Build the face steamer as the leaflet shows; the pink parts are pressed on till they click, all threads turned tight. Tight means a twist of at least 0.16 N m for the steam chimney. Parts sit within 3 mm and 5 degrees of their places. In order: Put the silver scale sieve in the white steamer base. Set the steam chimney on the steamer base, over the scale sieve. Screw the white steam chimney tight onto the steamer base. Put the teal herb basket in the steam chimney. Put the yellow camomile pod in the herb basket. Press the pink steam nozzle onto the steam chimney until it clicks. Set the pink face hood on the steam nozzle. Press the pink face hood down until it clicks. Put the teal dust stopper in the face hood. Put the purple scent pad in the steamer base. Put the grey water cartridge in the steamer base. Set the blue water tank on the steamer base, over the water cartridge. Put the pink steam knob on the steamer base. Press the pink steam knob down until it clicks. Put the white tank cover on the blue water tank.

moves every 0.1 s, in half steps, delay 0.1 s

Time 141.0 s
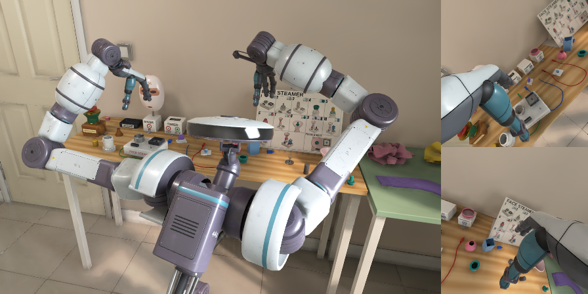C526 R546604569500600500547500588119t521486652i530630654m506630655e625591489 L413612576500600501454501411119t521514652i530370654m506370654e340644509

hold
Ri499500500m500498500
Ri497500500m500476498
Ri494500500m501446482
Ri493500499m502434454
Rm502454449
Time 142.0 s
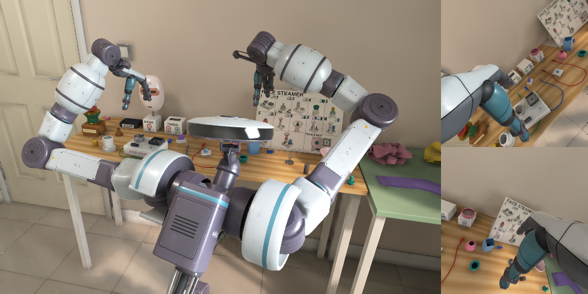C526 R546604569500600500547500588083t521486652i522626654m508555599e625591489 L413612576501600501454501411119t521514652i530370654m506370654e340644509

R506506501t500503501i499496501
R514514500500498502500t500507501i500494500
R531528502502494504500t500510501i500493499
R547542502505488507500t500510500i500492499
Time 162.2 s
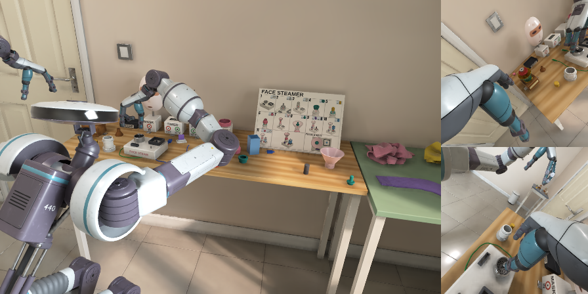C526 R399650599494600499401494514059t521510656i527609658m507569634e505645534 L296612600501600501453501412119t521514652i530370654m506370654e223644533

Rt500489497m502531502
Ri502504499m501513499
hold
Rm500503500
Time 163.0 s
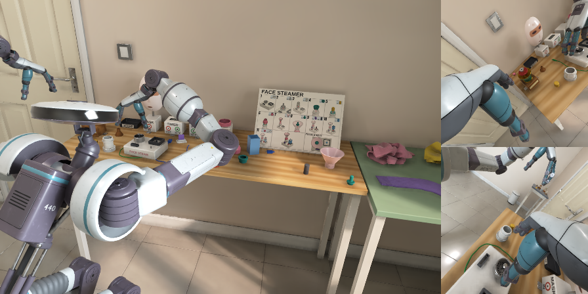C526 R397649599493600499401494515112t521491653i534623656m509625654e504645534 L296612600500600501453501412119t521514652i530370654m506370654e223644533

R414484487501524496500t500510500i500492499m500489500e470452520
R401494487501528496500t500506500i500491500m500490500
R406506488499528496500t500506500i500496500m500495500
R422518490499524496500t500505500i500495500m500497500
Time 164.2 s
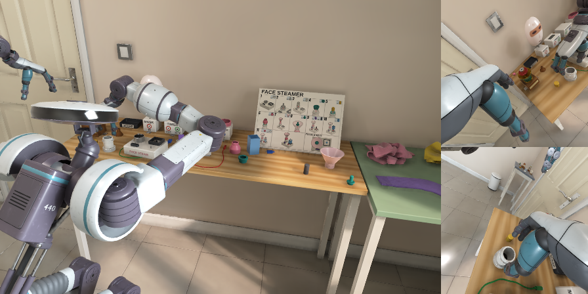C526 R368657595500600500411500546076t521510653i534607655m509607654e493634542 L296612600500600501453501412119t521514652i530370654m506370654e223644533

hold
R500506502t500502500i500498500m500498500
R500514502500502500500t500505500i500495500m500495500
R501524504t500505500m500495500
R500528502500502498500t500502500i500499500m500499500
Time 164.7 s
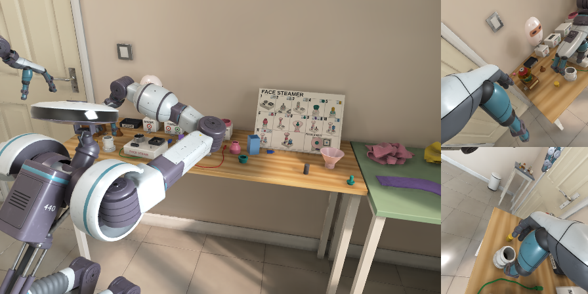C526 R368658595500600500412500547073t521511653i534605655m509605655e493634542 L296612600501600501453501412119t521514652i530370654m506370654e223644533

R500532502t500506500i500498500m500498500
R500530500t499500500i500499500m500499500
R502530500t500504500i500497500m500497500
R500530500t500499500i500499500m500499500
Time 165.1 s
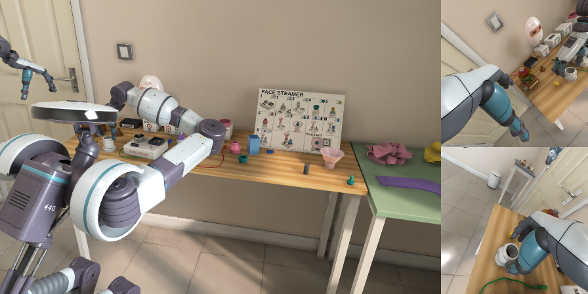C526 R368664595501600500412501547065t521516653i534602655m509602655e493638542 L296612600501600501453501412119t521514652i530370654m506370654e223644533

R500532500t500499500e506514497
R500532500m500501500e506512497
R500524500
R500518500
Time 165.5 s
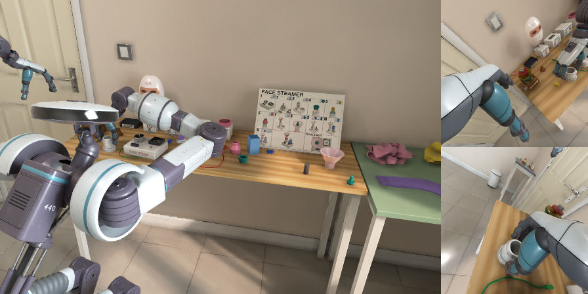C526 R369670595501600500412501547065t521515653i534601655m509601655e494641541 L296612600501600501453501412119t521514652i530370654m506370654e223644533

R500510500
R500504500
hold
hold
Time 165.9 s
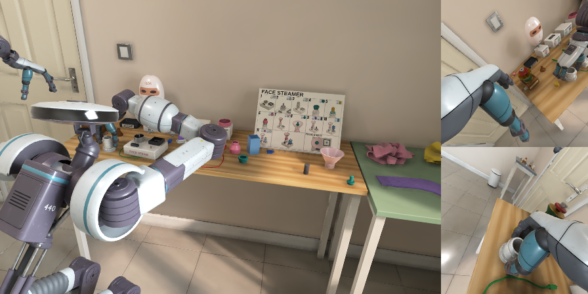C526 R369672595501600500412501547065t521515653i534601655m509601655e494642541 L296612600501600501453501412119t521514652i530370654m506370654e223644533

Rt500504500i500497500m500496500
Rt500505500i500495500m500495500
Rt500505500i500495500m500495500
Rt500504500i500495500m500495500
Rt500504500i500495500m500495500
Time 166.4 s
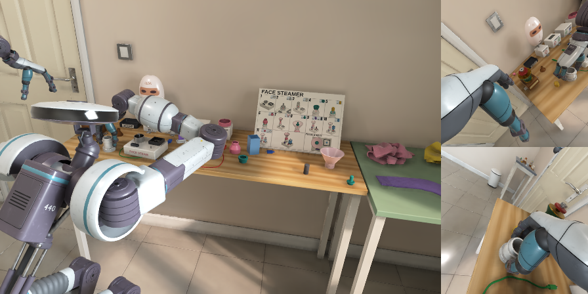C526 R368672595501600500412501547057t521519653i534596655m509597655e494642541 L296612600501600501453501412119t521514652i530370654m506370654e223644533

Rt500504500i500495500m500495500
Rt500504500i500495500m500495500
Rt500504500i500495500m500495500
Rt500504500i500495500m500495500
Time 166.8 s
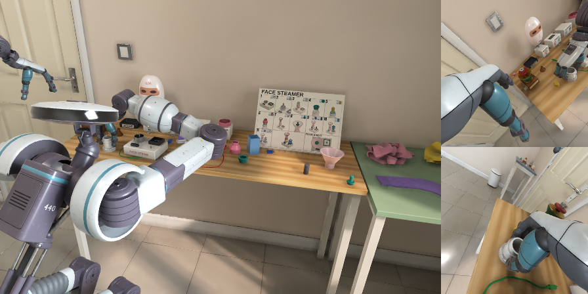C526 R368672595501600500412501547047t521523653i534591655m509591655e494642541 L296612600501600501453501412119t521514652i530370654m506370654e223644533

Rt500504500i500495500m500495500
Rt500499500i500499500m500495500
Rt500505499i500497499m500498499
Rt501516497i499493498m500495498
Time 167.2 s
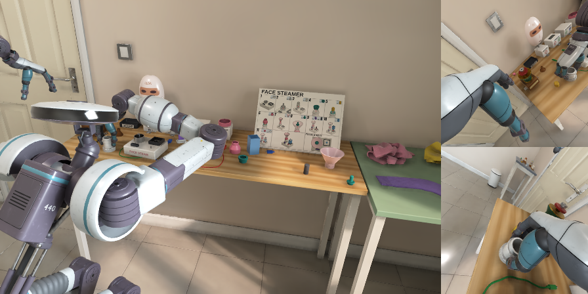C526 R368672595500600500412501547040t521525654i534586655m509585655e494642541 L296612600501600501453501412119t521514652i530370654m506370654e223644533

Rt502526494i499489497m500491496
R500494500t502527494i498487497m500489496
R500480500500498500500i498486497m499488496
R504460499500496500500
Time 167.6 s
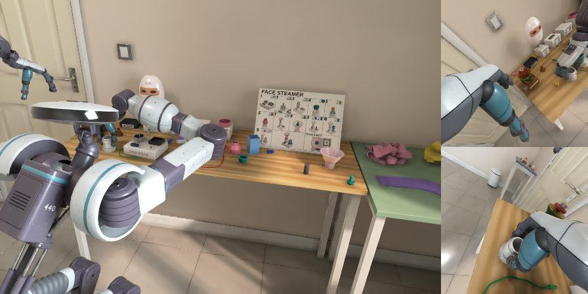C526 R369672595501600500412501547037t522528653i534586654m509585654e494642541 L296612600500600501453501412119t521514652i530370654m506370654e223644533

R510440501500492500500
R523428503500488500500m500488496e503470496
R539424505500484500500e511470490
R557424506500482500500e518476485
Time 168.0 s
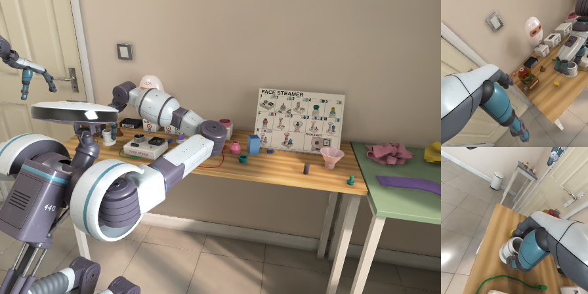C526 R371661596500600500410500543037t521528653i534586655m508585654e494638541 L296612600501600501453501412119t521514652i530370654m506370654e223644533

R576424508500478500500e526486480
R588434510498478500500e529492478
R592450510498478500500e529498478
R588472510498480500500
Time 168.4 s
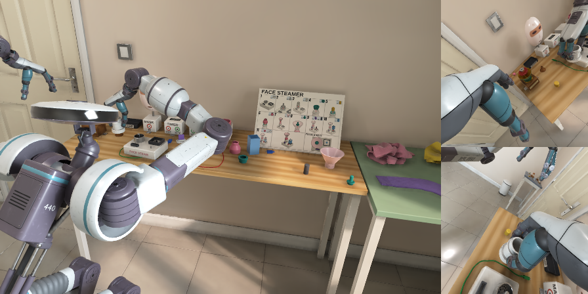C526 R385646597500600500404500529037t521528653i534586655m508585654e499634537 L296612600501600501453501412119t521514652i530370654m506370654e223644533

R580494509500484498500
R566518509500488498500
R551534507500490498500
R535540505498492498500
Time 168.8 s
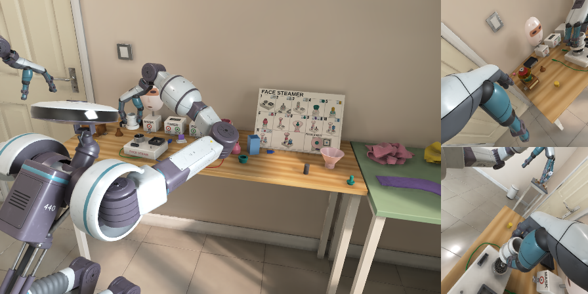C526 R401644599500600500402500518037t521528653i534586655m508585654e505638533 L296612600501600501453501412119t521514652i530370654m506370654e223644533

R517538504
R504526501500498500500e507512495
R498514498
R500502498
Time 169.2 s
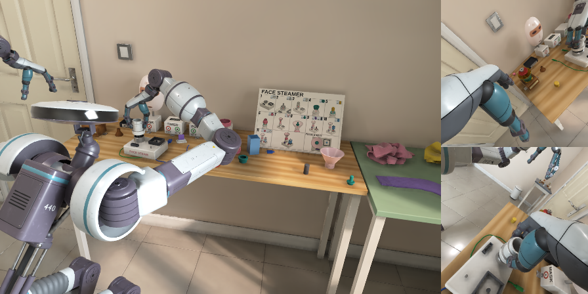C526 R405651600500600499401500514037t521528653i534586655m508585654e507643532 L296612600501600501453501412119t521514652i530370654m506370654e223644533

hold
hold
hold
R500504500
R500506500
